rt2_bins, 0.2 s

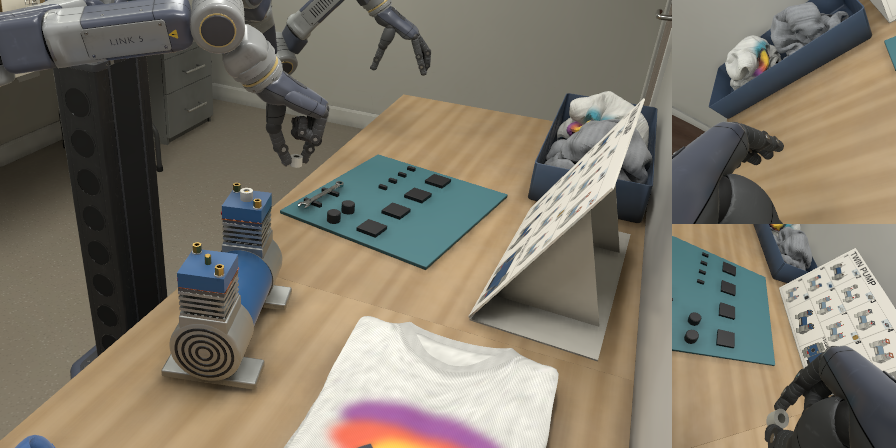R 449 -243 1026, 1 0 -100, 65 76 1, 5, tips 15 33 124, 16 60 126, 7 45 63, -10 43 56, -22 42 51. L 374 447 975, 0 0 -100, -97 -26 0, 96, tips 15 12 123, 21 -106 124, 4 -106 125, -13 -107 122, -28 -104 102. Base. Camera 857 -1070 1425, -33 81 -49, 91 40 5

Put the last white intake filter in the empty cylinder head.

0 128 90 130 128 129 135 255 128 128 128 128 128 128 128 128 128 128 128 128 128 128 128 128 128 128 128 128 128 0 128 128 128 128 128 128 128 128 128 128 128 128 128 128 128 128 128 128
